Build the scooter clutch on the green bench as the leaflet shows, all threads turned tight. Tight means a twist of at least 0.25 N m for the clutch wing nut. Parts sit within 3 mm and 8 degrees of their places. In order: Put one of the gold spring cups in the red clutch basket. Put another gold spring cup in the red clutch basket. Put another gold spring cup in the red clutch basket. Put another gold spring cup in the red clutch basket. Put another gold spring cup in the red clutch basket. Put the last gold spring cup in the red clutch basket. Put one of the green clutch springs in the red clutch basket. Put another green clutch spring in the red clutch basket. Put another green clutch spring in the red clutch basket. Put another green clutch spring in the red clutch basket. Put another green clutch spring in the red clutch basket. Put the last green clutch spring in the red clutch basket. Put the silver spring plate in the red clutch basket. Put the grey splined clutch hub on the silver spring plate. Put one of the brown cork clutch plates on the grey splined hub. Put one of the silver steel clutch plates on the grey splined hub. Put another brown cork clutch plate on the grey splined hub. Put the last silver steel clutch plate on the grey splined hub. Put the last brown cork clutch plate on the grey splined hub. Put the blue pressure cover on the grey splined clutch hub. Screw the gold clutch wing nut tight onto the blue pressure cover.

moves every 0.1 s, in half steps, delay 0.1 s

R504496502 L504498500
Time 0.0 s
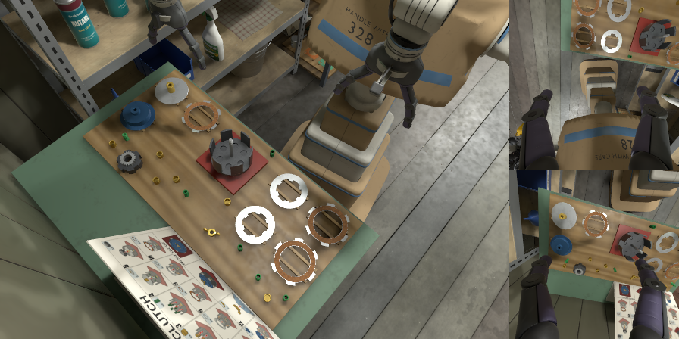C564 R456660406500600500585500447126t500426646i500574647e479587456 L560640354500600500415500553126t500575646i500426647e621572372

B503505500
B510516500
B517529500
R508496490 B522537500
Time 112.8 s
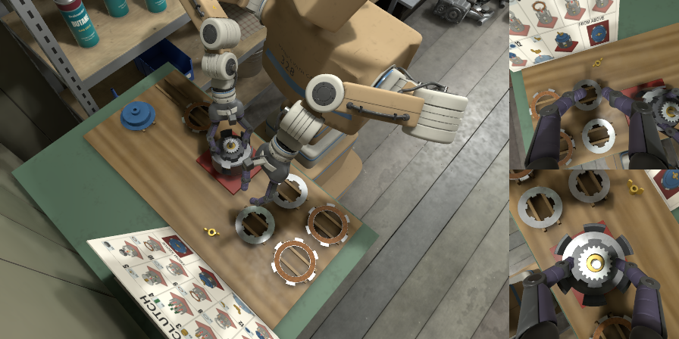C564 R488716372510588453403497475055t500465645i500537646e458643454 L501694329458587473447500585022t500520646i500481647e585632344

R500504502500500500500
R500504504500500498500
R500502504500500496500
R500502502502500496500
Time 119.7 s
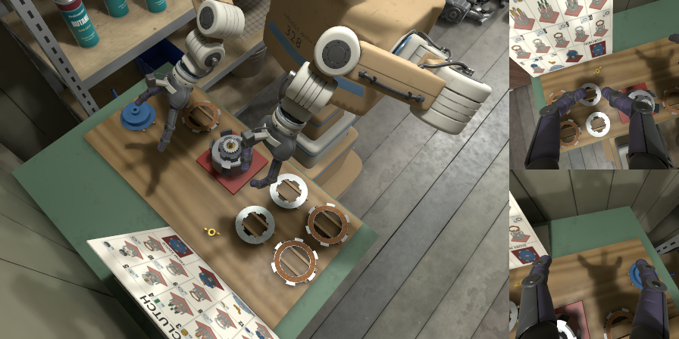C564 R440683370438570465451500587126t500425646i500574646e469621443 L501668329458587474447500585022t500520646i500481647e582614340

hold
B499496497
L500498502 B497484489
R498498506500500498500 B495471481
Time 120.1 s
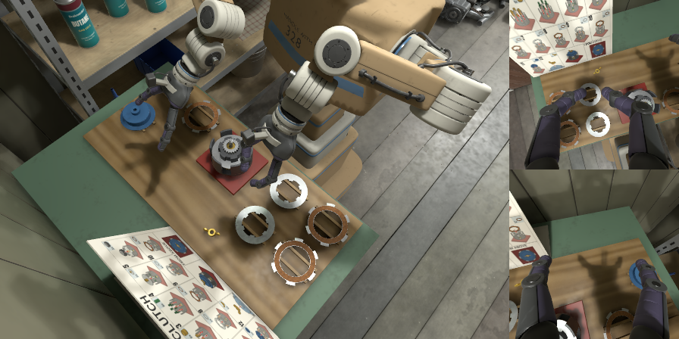C564 R440683371438570465452500587126t500425646i500574646e468621444 L501668329458587474447500585022t500520646i500481647e581614340

R494498512 B495466477
B496474482
hold
hold
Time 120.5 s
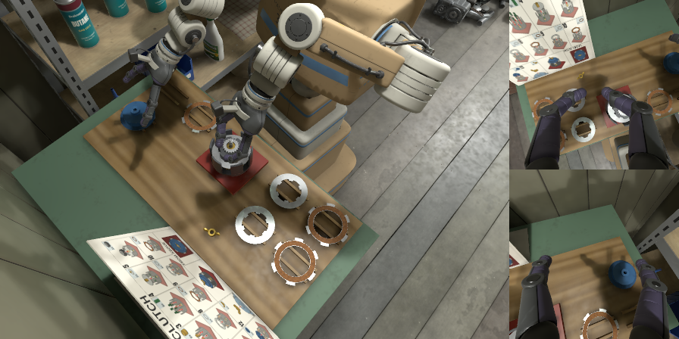C564 R427683390437571469457501590126t500425646i500574646e461621460 L485667345457587475452501588022t500520646i500481647e568614349

L512500490
hold
hold
R498496508
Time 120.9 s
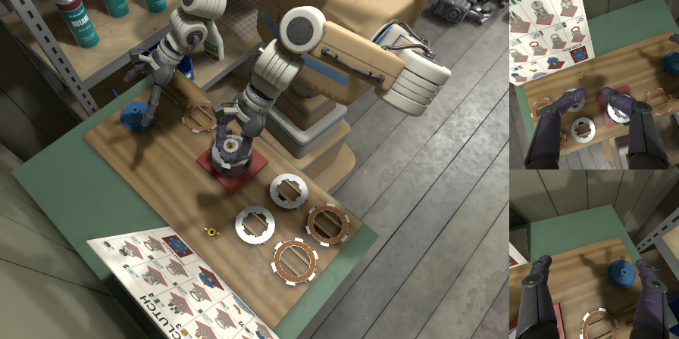C564 R428683388436571469457500590126t500425646i500574646e461621460 L487668343456587476452500588022t500520646i500481647e568614349

hold
hold
hold
hold
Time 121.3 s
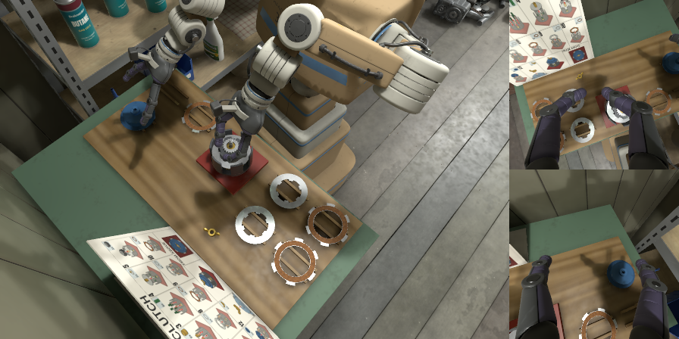C564 R428683389437571469457501590126t500425646i500574646e461621460 L486668344456587476452500588022t500520646i500481647e568614349

hold
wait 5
R518514514500496498500e498494508 L516514488500496498500t500512500i500489500e512502494
R536534528502490494500e496484516 L534534470502494496500t500524500i500477500e528500488
R552550538504484492500e498478522 L550550454504492494500t500533500i500467500e540502482
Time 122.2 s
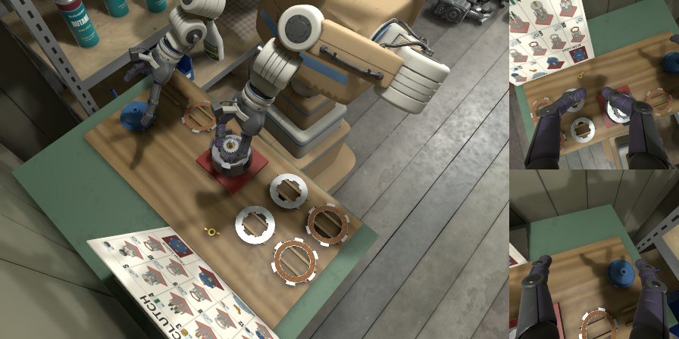C564 R429684390437571469456501590126t500425646i500574646e461620461 L487669343457587476451500587027t500522646i500479647e569614349

R562562546506482490500e494484518 L558562444504488494500t500536500i500462500e542512476
R566570552508482490500e486500512 L562566440504488492500t500532499i500466499e538526468
R566574550508480488500e480514506 L564568438506488492500t500519500i500477499e536538464
R562574546508480490500e478524498 L560566440506488492500t500507500e534540466
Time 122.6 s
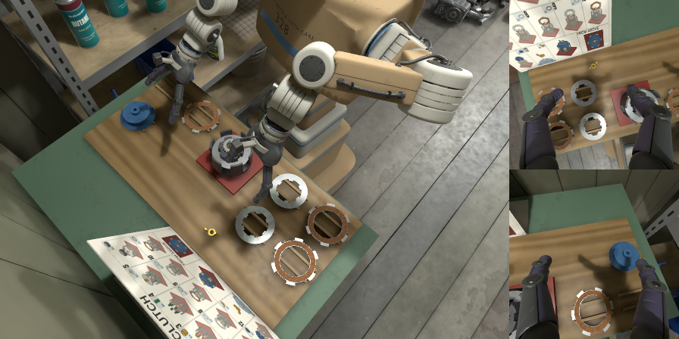C564 R442697398446576464445500584126t500425646i500574646e460617464 L499682331463590475445500583111t500565647i500437648e578617344

R560576546508480490500e480532492 L562570440504486492500t500504499
R558576544508482490500 L562568440504488492500
R554576542508482490500 L560568442504488492500t500502500
R546566534508484492500 L558572442506488494500
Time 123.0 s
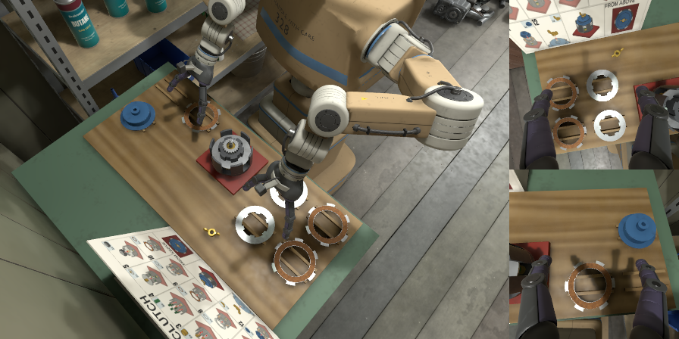C564 R455714407456581461434500575126t500425646i500574646e456623463 L512697318470593476437500578126t500575646i500426647e586625337

R532548524506488494500 L556574446506486494500t500499500
R518526514 L556576446504486494500
R508510508 L552576448504488494500
L540564460504490494500
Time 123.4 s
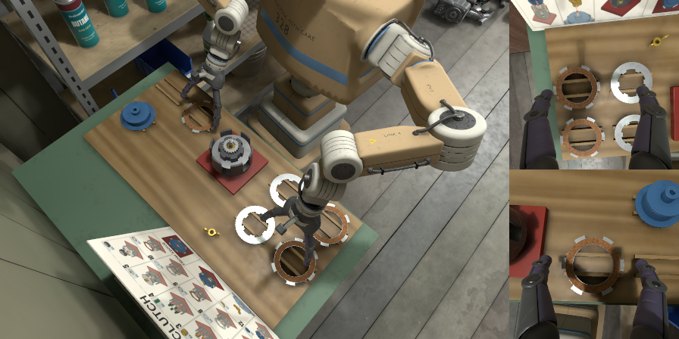C564 R462725412463585461427500569126t500425646i500574646e455629460 L525714305477595478430500572126t500574646i500426647e592635332

L530548474502492496500
L516524488500496498500
L508506496
L502498502500500500500
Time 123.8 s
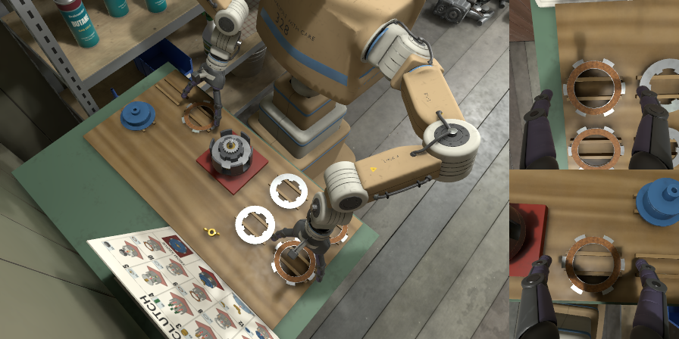C564 R462726413464585461427500569126t500425646i500574646e455630460 L532726298481596479426500568126t500574646i500426647e593641331

hold
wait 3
L498494504
hold
hold
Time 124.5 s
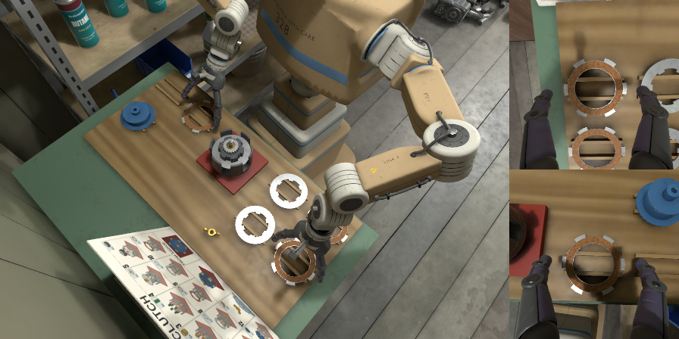C564 R462726412464585461427500569126t500425646i500574646e455630460 L532726298481596480426500568126t500574646i500426647e593641331

hold
L500516504500502500500
L500534506
L502542506
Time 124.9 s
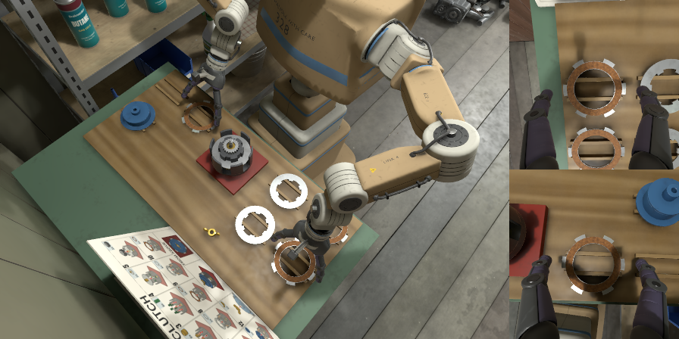C564 R462726413464585461427500569126t500425646i500574646e455630460 L531727298481596480427500568126t500574646i500426647e592642331

L502538504
L502522502
L500506502
hold
